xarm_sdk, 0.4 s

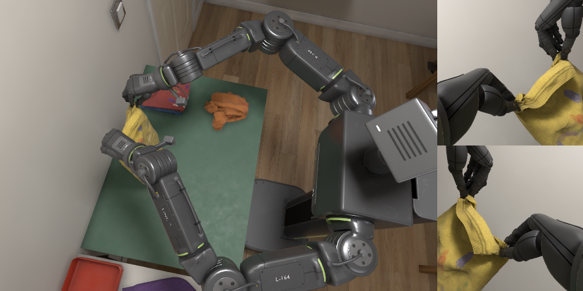R 701 -75 456, 40 17 -90, 83 35 43, 1, tips 13 31 106, 19 44 106, 3 45 106, -11 39 102, -23 40 92. L 701 57 466, 40 -16 -90, -84 33 -43, 0, tips 11 -33 105, 14 -45 106, 3 -43 105, -10 -38 103, -23 -40 92. Base. Camera 423 269 1155, 1 -36 -93, -98 -20 7
right.set_servo_cartesian([701.5, -75.1, 456.5, 154.5, 0.0, 112.8])
right.set_gripper_position(12)
right.move_thumb(12.9, 30.5, 105.8)
right.move_index(18.6, 43.6, 105.9)
right.move_middle(3.4, 44.9, 106.3)
right.move_ring(-10.9, 38.7, 102.3)
right.move_little(-23.5, 40.3, 92.0)
left.set_servo_cartesian([700.7, 56.8, 466.1, -154.3, -0.1, -111.3])
left.set_gripper_position(0)
left.move_thumb(11.2, -33.0, 105.0)
left.move_index(13.9, -44.9, 106.0)
left.move_middle(3.4, -42.6, 105.2)
left.move_ring(-10.4, -38.4, 102.6)
left.move_little(-23.3, -39.7, 91.8)
base.move(0.0, 0.0, 0.0)

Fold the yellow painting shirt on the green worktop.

right.set_servo_cartesian([750.9, -71.6, 441.8, 152.6, -0.1, 112.6])
right.set_gripper_position(0)
right.move_thumb(15.8, 59.1, 93.1)
right.move_index(15.9, 27.4, 99.2)
right.move_middle(4.0, 35.8, 101.5)
right.move_ring(-10.9, 38.6, 102.3)
right.move_little(-23.4, 40.5, 91.9)
left.set_servo_cartesian([749.4, 60.1, 451.7, -152.3, 0.1, -111.5])
left.move_thumb(15.3, -57.9, 93.7)
left.move_index(16.6, -28.7, 100.1)
left.move_middle(3.8, -37.3, 102.6)
left.move_ring(-10.3, -39.2, 102.6)
left.move_little(-23.3, -40.4, 91.8)
base.move(0.2, 0.0, 0.0)
